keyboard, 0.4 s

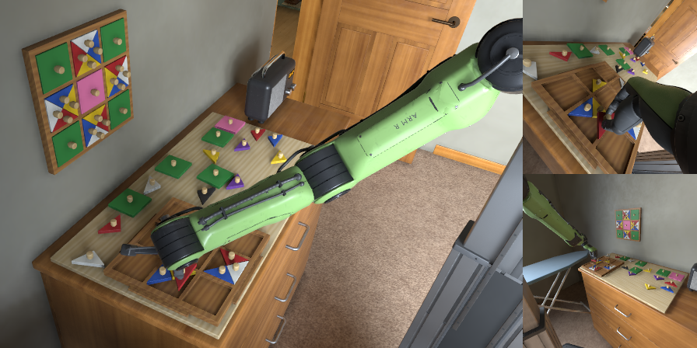R -79 731 609, 0 100 3, 8 -3 100, 4, tips 15 32 124, 16 58 125, 6 44 72, -10 40 64. Base. Camera 802, 7 61 79, 99 -11 0

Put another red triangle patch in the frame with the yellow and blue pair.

> f7 s2 k1 j1 x4
